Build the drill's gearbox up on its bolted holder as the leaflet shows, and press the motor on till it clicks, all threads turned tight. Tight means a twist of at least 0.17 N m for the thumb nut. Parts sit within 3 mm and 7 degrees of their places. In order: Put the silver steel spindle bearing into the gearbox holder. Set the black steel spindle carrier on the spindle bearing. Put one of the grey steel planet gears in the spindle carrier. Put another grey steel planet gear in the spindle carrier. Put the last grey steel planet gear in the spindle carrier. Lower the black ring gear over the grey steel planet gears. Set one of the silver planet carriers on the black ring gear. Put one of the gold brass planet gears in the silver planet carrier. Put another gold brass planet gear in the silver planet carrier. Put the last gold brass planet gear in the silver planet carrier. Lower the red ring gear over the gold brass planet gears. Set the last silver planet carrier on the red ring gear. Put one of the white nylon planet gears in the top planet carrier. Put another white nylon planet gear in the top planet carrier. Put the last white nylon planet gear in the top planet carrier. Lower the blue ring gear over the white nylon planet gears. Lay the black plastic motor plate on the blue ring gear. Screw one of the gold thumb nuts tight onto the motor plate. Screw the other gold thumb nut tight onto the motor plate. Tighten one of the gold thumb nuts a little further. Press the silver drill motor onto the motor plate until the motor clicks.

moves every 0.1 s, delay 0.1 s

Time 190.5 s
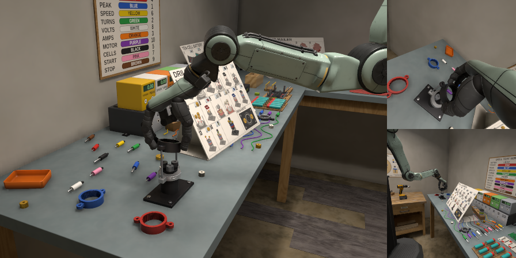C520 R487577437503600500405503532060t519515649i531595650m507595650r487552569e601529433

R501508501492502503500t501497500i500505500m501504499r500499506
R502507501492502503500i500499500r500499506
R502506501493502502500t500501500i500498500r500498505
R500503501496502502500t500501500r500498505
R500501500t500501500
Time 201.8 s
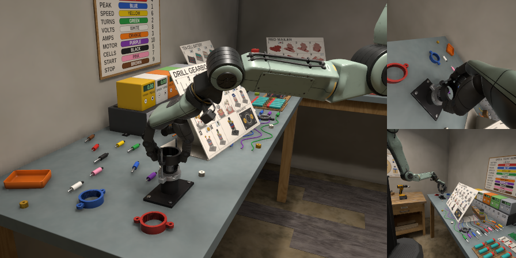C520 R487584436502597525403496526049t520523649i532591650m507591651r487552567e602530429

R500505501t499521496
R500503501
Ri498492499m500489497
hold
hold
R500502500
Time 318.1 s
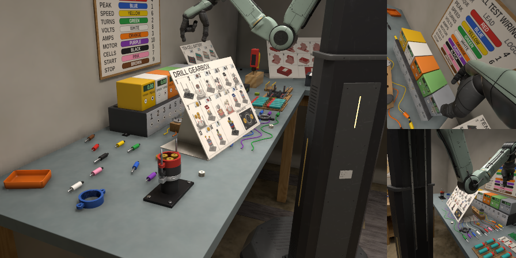C520 R502530628499599512400500492044t519513649i519600650m508553589r487548580e593525598

Rt500499500i500501500
Rt500494501i500508501
Rt500485501i500517501
Rt500479499i500521499
Rt500481498i500516497
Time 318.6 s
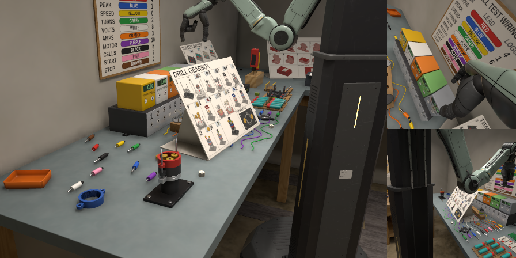C520 R502530628499599512400500492055t519506650i519609651m508553589r487548580e593525598

hold
hold
hold
hold
hold
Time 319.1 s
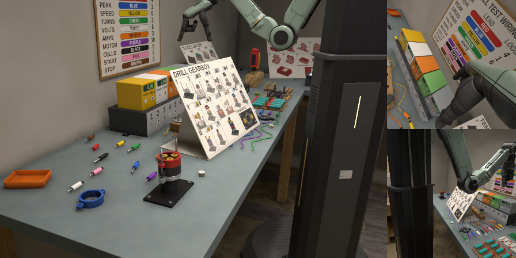C520 R502529628499599512400500492080t519487647i519620650m508553589r487548580e593525598

R499503494500497500500t500506501i500499500
R498506487499493500500t500510501i500496500
R496510480499489500500t500512501i500494500
R495512475499487500500t500511500i500495499
R495514472498485500500t500511500
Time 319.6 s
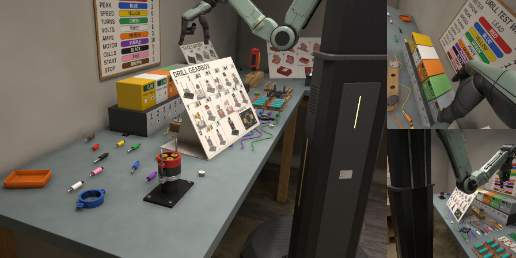C520 R501534620497599511403500477062t519500649i519610652m508553589r487548580e594526596

R494515470498484499500t500511500
R494515470499484499500t500510496i500498498
R494515470498484500500t501511489i500494499
R494515469498483500500t502510484i500491496
R494514470498483499500i500490491
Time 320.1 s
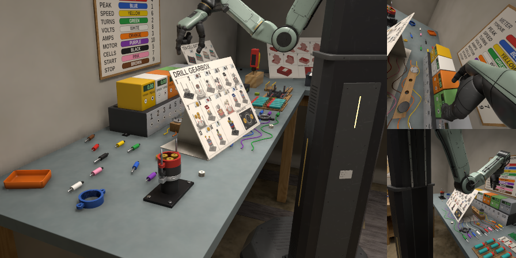C520 R498541604496600507413500451043t520516642i519605650m508553589r487548580e594526593

R494514470498484499500t501504492i502490486
R493515470498484499500i501496492
R493515470499484499500t500501498i501497492
R494515470499484500500t500502499i499500502
R494515469498484500500t500504499i500497502m500500497r500500497
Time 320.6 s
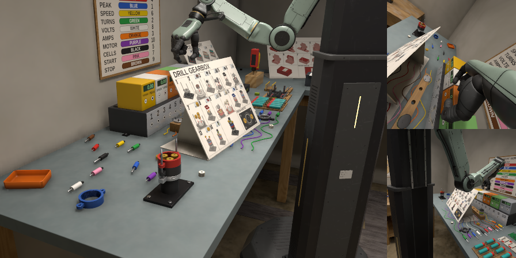C520 R494551585496600504435501424031t522522631i521592635m508553589r487548580e589525589

R494514470498484499500t499499501i500499499m500500501r499500500
R494514470499483499500t500500502i501497497m500499500r500500499
R494515470499484499500t500502501i501496497m500500497r500501497
R493515469499484498500m500500496r500500496
R493514470499484499500m500500496
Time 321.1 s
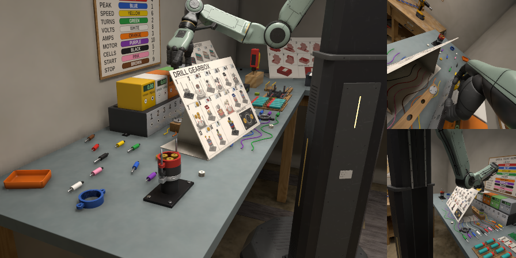C520 R491558569498600501460500408027t521524632i521589635m508552587r486549577e583522587

R494513472499485499500i500499499m500500496r500500497
R496511476499487499500t500500499m500500496r500501497
R496508482499490500500t500496499i500504498m500500506r500500505
R498506487499494500500t500497499i499503500m500500507
R499503494500497500500t500496499i500503498
